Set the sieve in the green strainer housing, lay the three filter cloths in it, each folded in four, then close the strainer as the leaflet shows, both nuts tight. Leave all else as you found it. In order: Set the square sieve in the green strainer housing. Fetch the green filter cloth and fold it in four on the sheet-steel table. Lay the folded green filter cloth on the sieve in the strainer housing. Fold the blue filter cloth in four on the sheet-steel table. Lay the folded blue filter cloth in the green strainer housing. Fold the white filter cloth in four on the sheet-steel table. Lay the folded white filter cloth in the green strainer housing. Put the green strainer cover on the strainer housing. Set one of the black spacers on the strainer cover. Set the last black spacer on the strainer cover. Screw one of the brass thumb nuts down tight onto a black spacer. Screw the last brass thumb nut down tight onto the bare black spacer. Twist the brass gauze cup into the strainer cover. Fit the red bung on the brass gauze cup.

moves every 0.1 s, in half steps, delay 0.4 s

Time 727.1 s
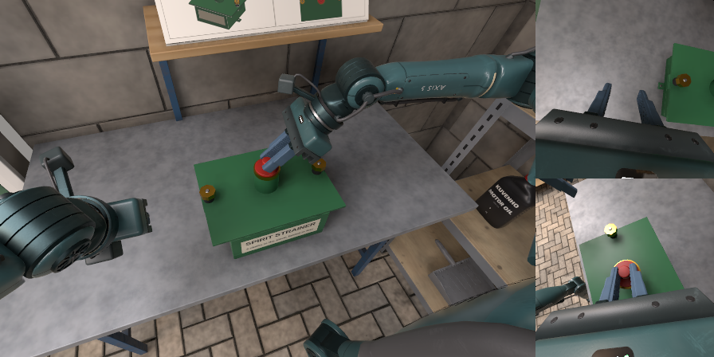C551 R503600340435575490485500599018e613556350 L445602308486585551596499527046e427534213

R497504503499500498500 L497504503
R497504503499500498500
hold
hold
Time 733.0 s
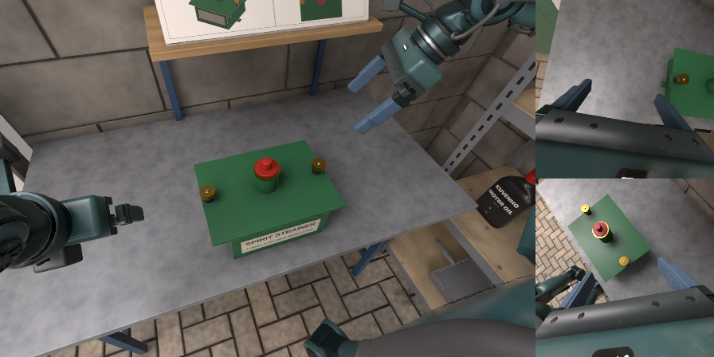C551 R543575352447585506511500599110e643532326 L439593302486585551596499527110e426530204

done
